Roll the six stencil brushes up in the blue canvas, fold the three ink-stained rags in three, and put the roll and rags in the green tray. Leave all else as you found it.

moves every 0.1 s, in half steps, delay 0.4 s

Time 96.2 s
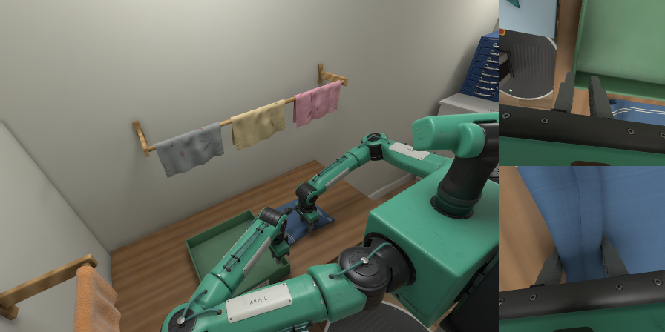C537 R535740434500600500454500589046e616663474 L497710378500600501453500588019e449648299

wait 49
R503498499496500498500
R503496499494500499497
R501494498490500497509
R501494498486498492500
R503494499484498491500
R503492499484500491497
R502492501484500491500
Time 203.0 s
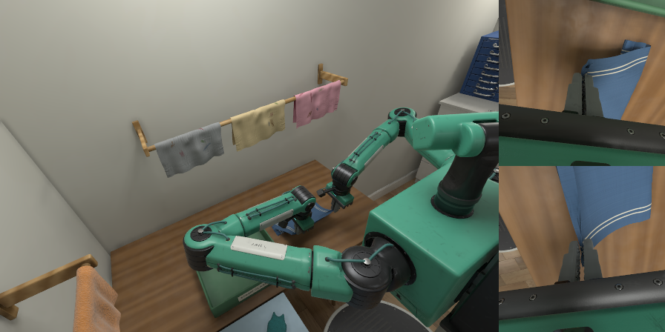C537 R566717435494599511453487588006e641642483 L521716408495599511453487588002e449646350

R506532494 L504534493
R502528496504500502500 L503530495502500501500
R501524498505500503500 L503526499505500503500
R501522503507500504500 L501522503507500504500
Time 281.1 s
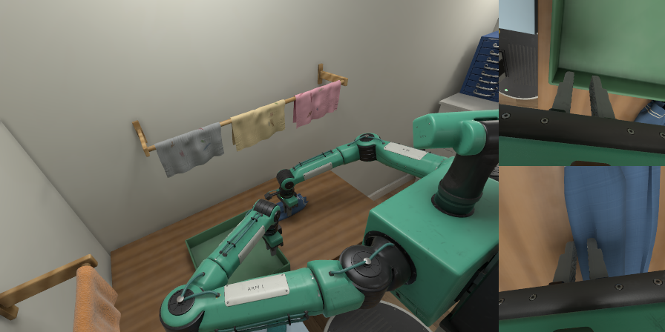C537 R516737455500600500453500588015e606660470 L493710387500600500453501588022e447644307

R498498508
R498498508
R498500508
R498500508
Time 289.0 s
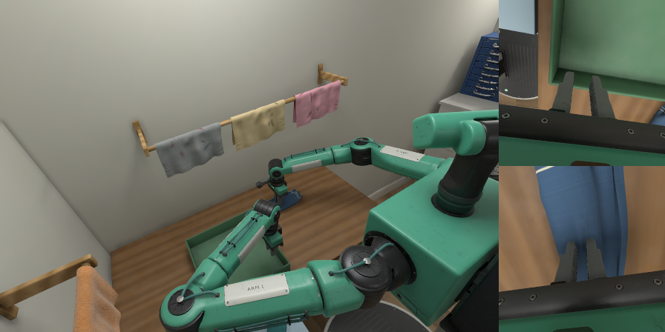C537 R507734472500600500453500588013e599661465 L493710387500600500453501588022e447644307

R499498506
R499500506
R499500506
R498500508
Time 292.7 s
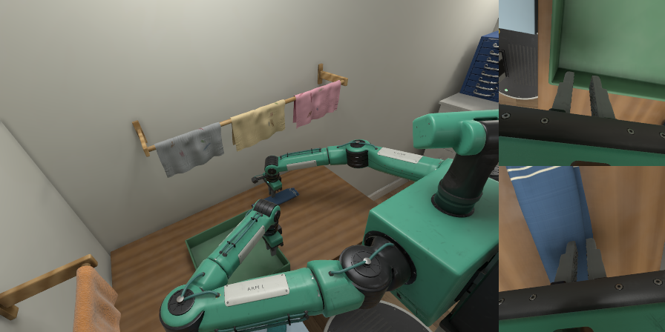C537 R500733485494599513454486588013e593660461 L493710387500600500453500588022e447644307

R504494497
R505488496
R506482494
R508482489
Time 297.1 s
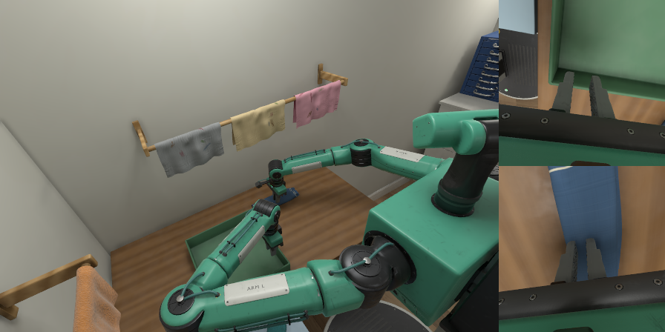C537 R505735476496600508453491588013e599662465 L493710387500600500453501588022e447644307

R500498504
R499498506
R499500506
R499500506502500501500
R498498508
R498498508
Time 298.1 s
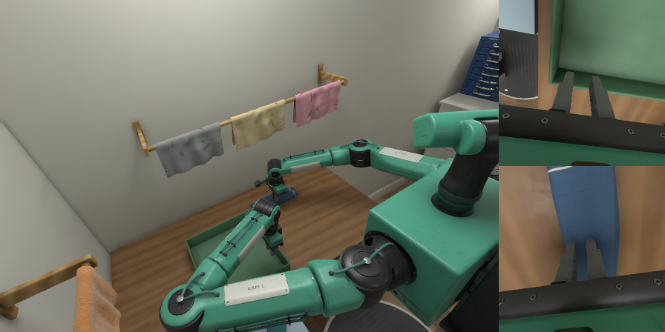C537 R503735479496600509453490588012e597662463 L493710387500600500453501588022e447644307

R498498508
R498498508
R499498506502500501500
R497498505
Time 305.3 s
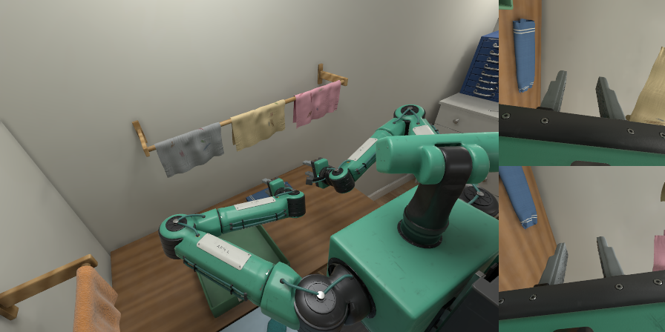C537 R538672461458534584484406530040e638630464 L493673438458534584484406530040e433640359

hold
hold
hold
hold
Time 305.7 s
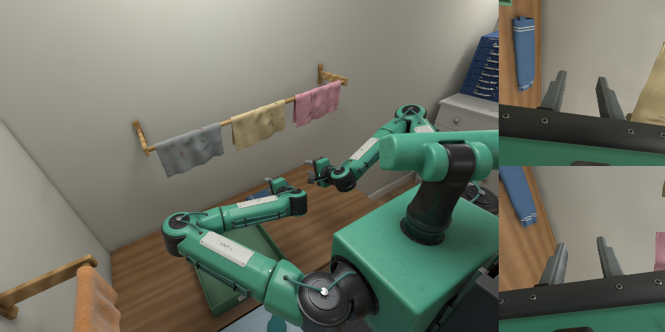C537 R540673462458534584485406530040e638630464 L494672439458534584485406530040e433640359

hold
R497496501504500502500 L497496501504500502500
R493492505509500505500 L494494503509500505500
R485488510518500510500 L488492509516500509500
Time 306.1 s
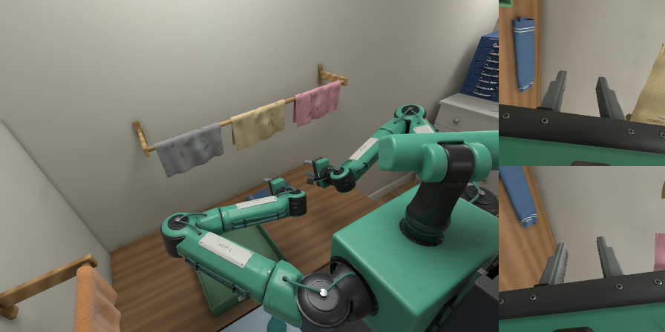C537 R539673462458534584485406530040e638630464 L494673439458534584485406530040e433640358

R479484514523500512497 L483488514523498512497
R477482517527498513500 L480486516527498513500
R476480519529498514496 L480484516529500514500
R475478516530500516500e470506502 L478484515528500515500e496508498
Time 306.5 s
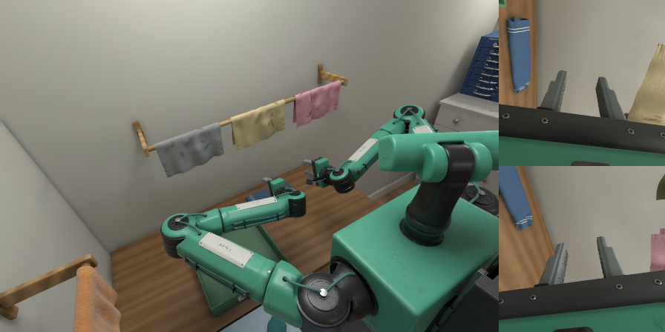C537 R538672463457528586487404525040e637630464 L493672440457529585487404526040e433640358

R475478516530500516500e470504502 L478484515528498515496e500508500
R475478516529498514500e470506500 L480484516531498515500e501512503
R477480517528498515497e477512501 L482484515529500514500
R480478516528498515500e473506499 L483482514528500515500
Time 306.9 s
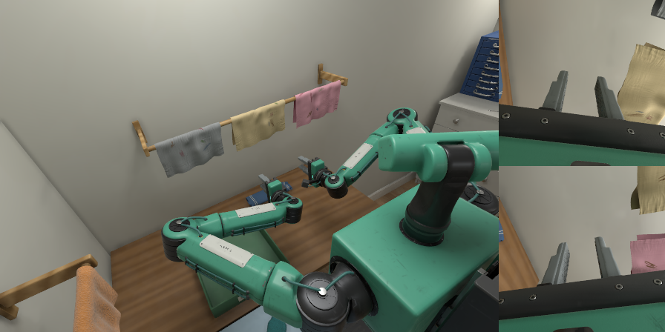C537 R533668467454506589497400505035e632633465 L488669444454506589497400506037e432643357

R484476516526500514500e478508499 L482480515526500514500
R486472517526500514500e492522502 L486476517526500514500
R489474519526500512500e501532503 L490476518525500513500
R491472520524500511500e499522502 L491474520523500512500
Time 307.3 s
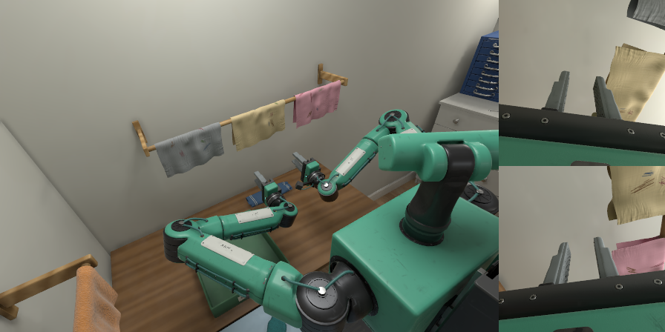C537 R527664471454481587509402483032e626634465 L483666448454482587508402484033e432645358

R492472519523500512500e495522502 L491472520525500513500
R490472518525500513500e495528502 L490474518526500512500
R490474518523500512500e491528500 L490476518524500511500
R490474518523500512500e493528501 L490476518523500512500
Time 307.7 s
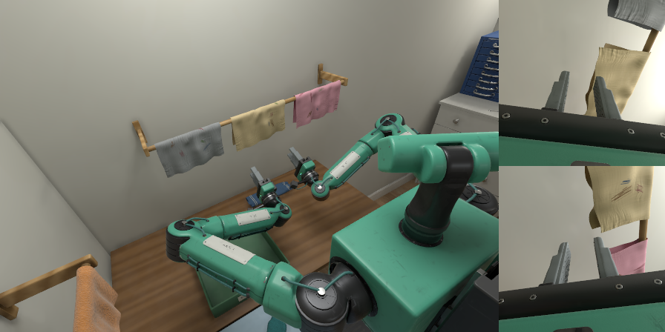C537 R523657476458457580520410462032e623639465 L480660453458458580520409463033e433647360

R492472519523500512500e493526501 L490472518523500512500
R493474517521500511500e488518500 L491476516523500512500
R492478514519500511500 L492480514521500511500
R494480511516500509500 L494482511514498508500e507522508
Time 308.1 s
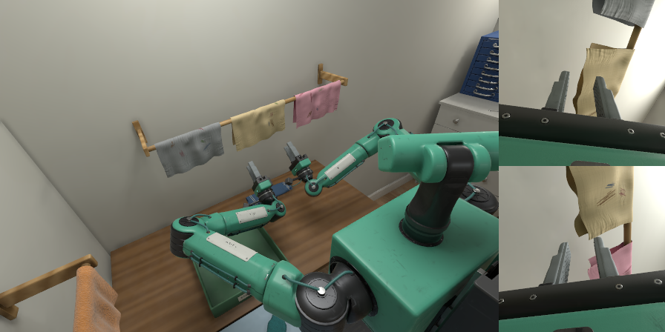C537 R521652481463440571528420447032e622644466 L477655458463440571528420447033e436647363

R497488505511500504500 L497488505509498505500e502526501
Le502516501
hold
hold
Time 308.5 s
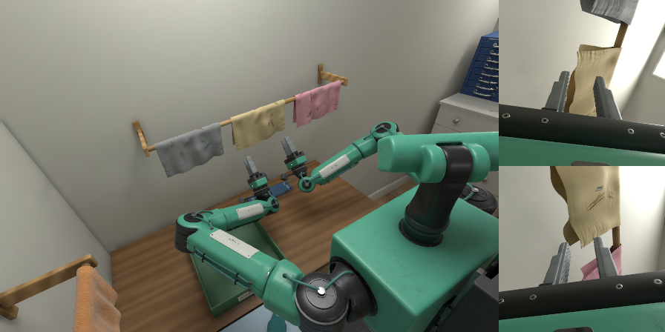C537 R519647485468427561534431436032e619646465 L475651462468427561534431436033e437649366

hold
hold
hold
hold
L499498497
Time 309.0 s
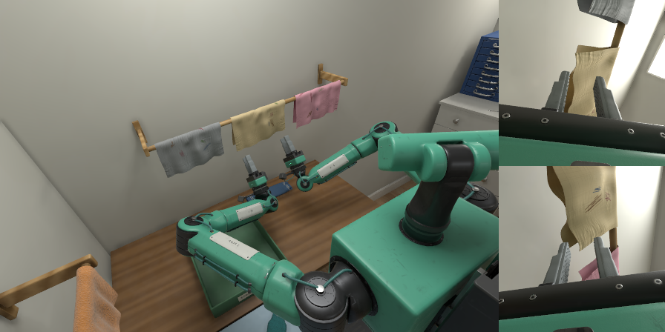C537 R519647485469426559534433434032e619646465 L475650462469426559535433435033e437651366

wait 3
R503496499 L501496498
R502492501 L502494501
R501490503 L500490504
R500488504499498502500 L497488505
R501486507 L497488505
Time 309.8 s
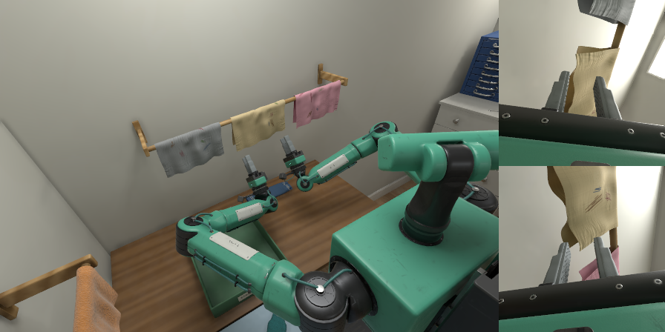C537 R519647485469426559534433434032e619646465 L475650462469426559535433435033e437651365

R501484507 L498488508502500501500
R499484506 L498486508
R498486508 L498486508
R498486508 L496486507
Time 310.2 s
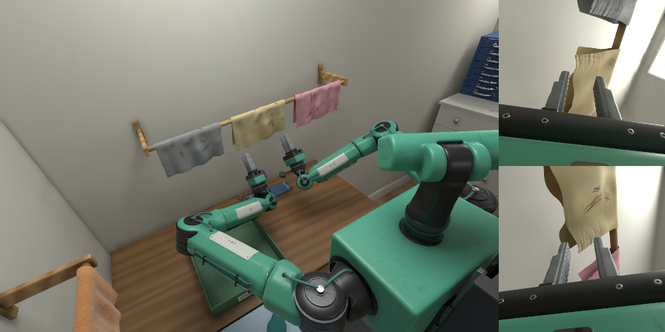C537 R519644487469426559535433435032e620645465 L474648463469426559535433435033e437650366

R496486507 L496486507
R496486507 L496486507
R496486507 L498486508
R496486507 L498486508
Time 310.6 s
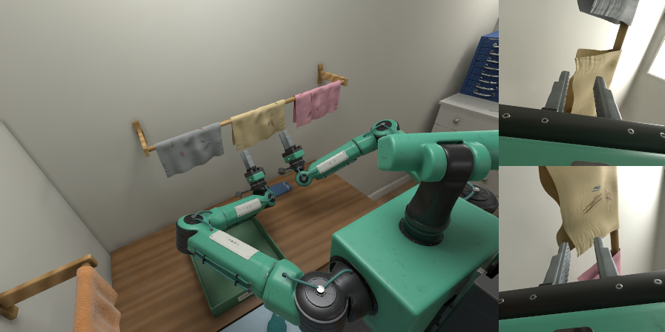C537 R518642489469426559535433435032e620644465 L473646465469425559535433434033e438649366

R497486505 L496486507
R498490504 L497486505e505492507
R499494502 L497488505e505492507
L498492504
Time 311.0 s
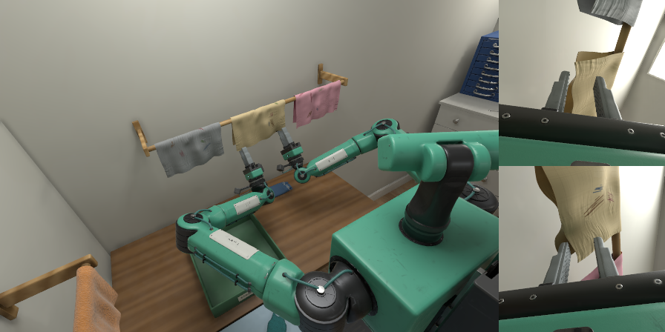C537 R517639491469426559535433435032e620643465 L472643468469425559535433434033e438648366

L499494502
hold
hold
hold
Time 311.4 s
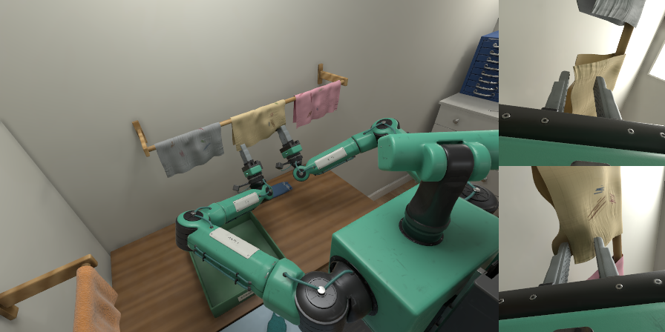C537 R516638492469426559535433435032e619642465 L471641469469425559535433434033e438646367

hold
R504498497500500500496 L501498498500500500496
hold
R501496498
L502498496500500500496
hold
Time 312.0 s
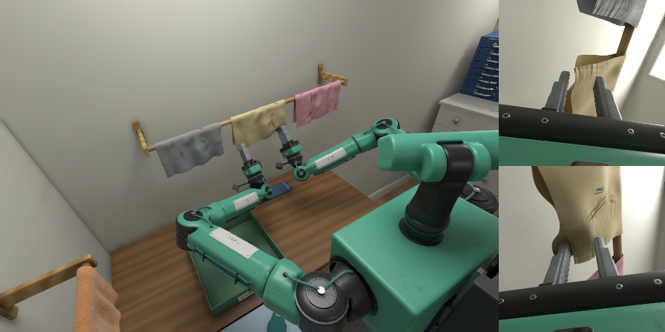C537 R516638492469426559535433435032e620642465 L471640470469425559535433434033e438646367

L501498498500500500496
R502498496500500500496
L503498499500500500496
R501498498500500500496
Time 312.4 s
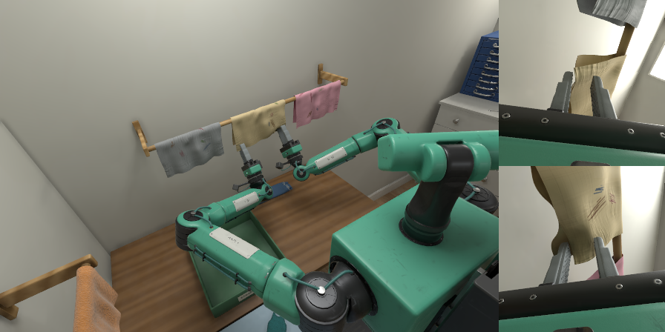C537 R516637492469426559535433435028e620642465 L471640469469425559535433434025e438646367

L502498496500500500496
R501498498502500501496
L501498498500500500497
R501498498500500500496
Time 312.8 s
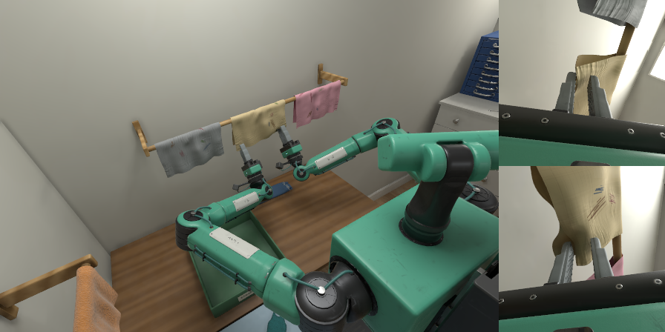C537 R516637492469426559535433435020e620642465 L471640470469426559535433434017e438646367

L501498498500502500497
R504498497500500500497
L502498496502500501497
R501498498500500500497
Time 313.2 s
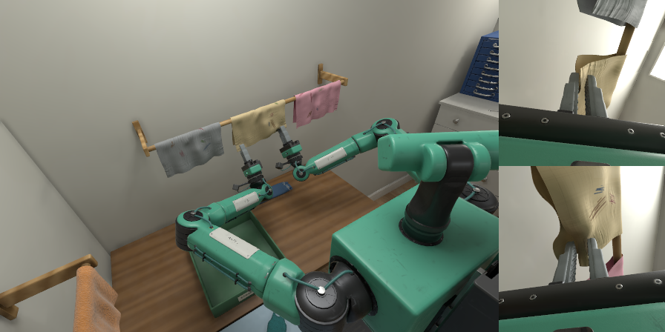C537 R516637492469425559535433434012e619642465 L471640470469426559535433434009e438646367

R501498498
hold
hold
L501496498500500500506
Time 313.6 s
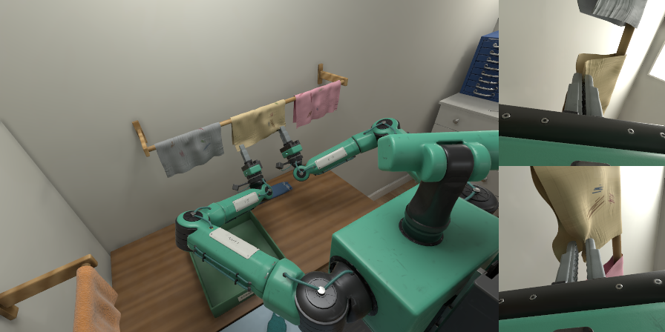C537 R516637492469426559535433435010e620642465 L471640469469425559535434434002e438646367

hold
hold
R502498496
hold
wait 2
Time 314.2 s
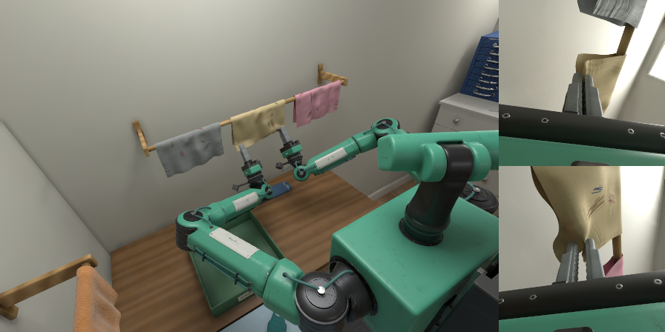C537 R516638492469426559535433435010e620642465 L471640470469425559535434434002e438646367

hold
hold
R501498498500500500495
hold
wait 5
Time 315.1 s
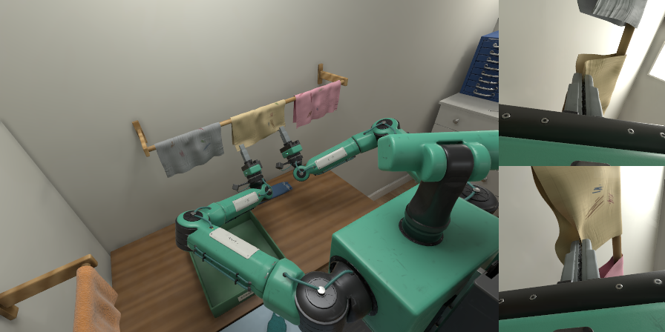C537 R516638492469426559535433435002e620642465 L471640470469425559535434434002e438646367

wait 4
R504496493496500498497 L507496492495500497505
R507496488491500495500 L509492487489500494500
R511492479484500491500e518484501 L511486476484500491500
R516492475477502488505e527476501 L515482469479498489500
R518490471474502486500e530476500 L518478467474500486500
R519490469472500485500 L519480465472500485500e482468470
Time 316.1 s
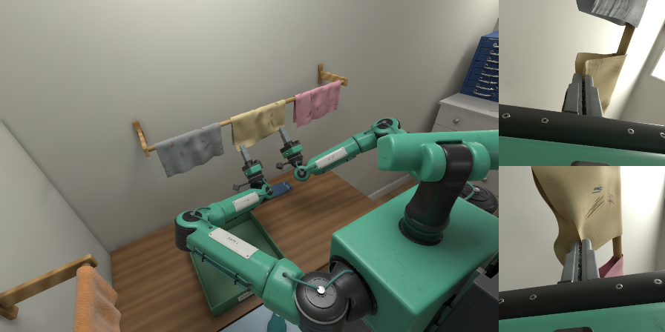C537 R517637491467428562534430437002e621642465 L472640469467429562533430437002e437645365

R520486468470500484500 L519480465470500484500e488468475
R522484469470500484500 L521480466469500485500e488470475
R523482467471500486500 L523482467471500486500e493472483
R523484467469500485500 L523484467472500485500e498470487
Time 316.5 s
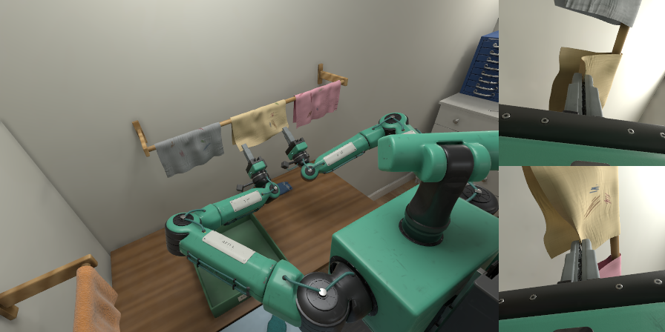C537 R520636486462443573526418449002e626637465 L475637463461443573526418449002e434642361

R524484468470500484500 L523484467470500484500
R524484465470500484500 L522482464470500484500
R524482465472500485500 L522482464470500484500
R524484465472500485500 L524484465469500485500
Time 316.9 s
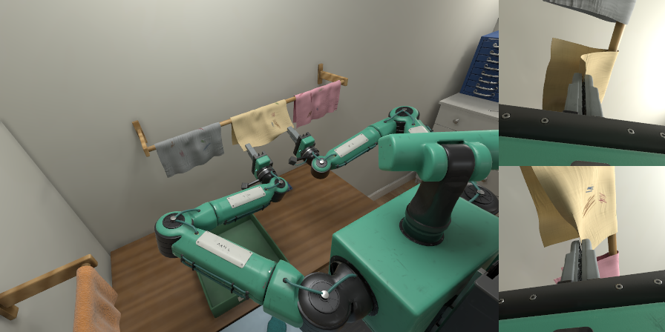C537 R524633479456466583516406470002e633631465 L479633455456466583516406470002e431634355

R524484465469500485500 L524484465469500485500
R524484465469500485500 L524484465470500484500e507462492
R524484465470500484500 L524484465470500484500e508460493
R525482463470500484500 L524484465470500484500
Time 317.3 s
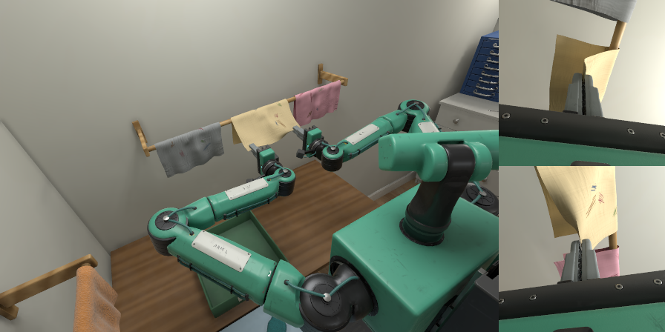C537 R530629471453494588502400495002e639623463 L485629447453495588503400495002e431625351

R525484463470500484500 L525484463470500484500
R525484463470500484500e507468488 L523484462469500485500
R526484462470500484500 L523484462469500485500
R526484460470500484500 L525484463470498484500
